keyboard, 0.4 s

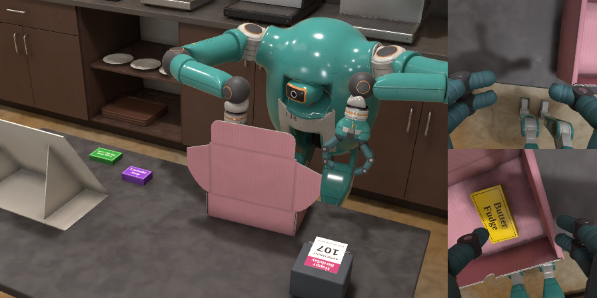R 34 798 1346, -3 100 -4, -78 0 63, 74, tips 0 -46 146, 12 45 146, -12 45 147. L 336 772 1296, -13 96 -24, -93 -3 37, 53, tips 0 36 132, 12 -34 134, -12 -34 134. Base. Camera 910, 1 48 88, 100 -1 0

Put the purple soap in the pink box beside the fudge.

R> a85 r3 w36 e23 l1
